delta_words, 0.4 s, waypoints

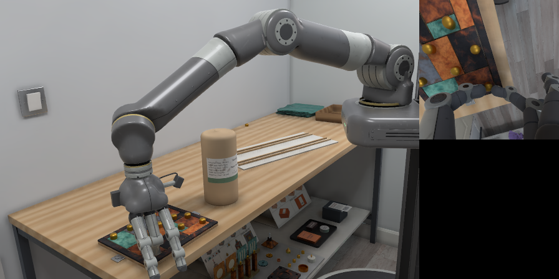R -164 479 787, 2 100 -4, 49 -4 -87, 10, tips 0 -19 158, 30 112 166, 0 14 161, -30 117 164. Base. Camera 510, -2 28 96, 100 5 0

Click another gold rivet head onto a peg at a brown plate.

R down 13 away 1 ccw 1 close 10t500507497i500488507m500489494r500488508 B501500500
